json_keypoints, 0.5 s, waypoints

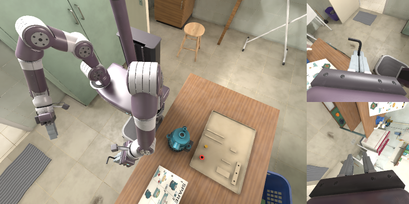R 445 -162 322, 60 48 -63, 19 69 70, 30. L 377 178 299, 50 -49 -71, -85 -43 -30, 6. Base. Camera 324 369 1004, -37 -25 -89, -50 87 -3
{"right": {"points": [372.2, -220.1, 398.5, 440.0, -179.2, 304.9, 449.3, -144.9, 339.9]}, "left": {"points": [317.1, 237.3, 384.9, 365.8, 172.7, 295.3, 387.7, 183.7, 303.0]}, "base": [0.0, 0.0, 0.000]}

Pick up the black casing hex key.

{"right": {"points": [404.2, -155.1, 387.1, 454.3, -90.5, 295.8, 437.0, -54.4, 325.5]}, "left": {"points": [387.1, 127.5, 340.3, 434.8, 47.9, 263.7, 452.2, 52.4, 272.4]}, "base": [0.1, 0.0, 0.000]}
